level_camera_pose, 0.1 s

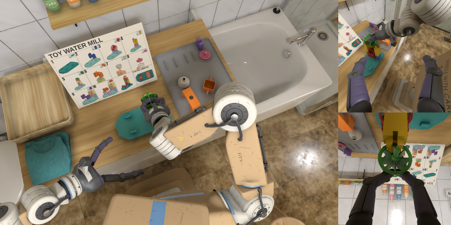R -73 796 320, -29 64 71, -93 0 -38, 0, tips 0 -6 144, 0 6 145. L -138 665 89, 67 52 53, 70 -21 -68, 126, tips 0 75 146, 0 -74 147. Base. Camera 1880, 0 95 32, 100 0 0
R482699330471564571407500462000t500500500i500500500 L465666272567552553570479432126t500500500i500500500 B500500500

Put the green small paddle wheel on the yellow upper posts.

Rt500528481i500458465
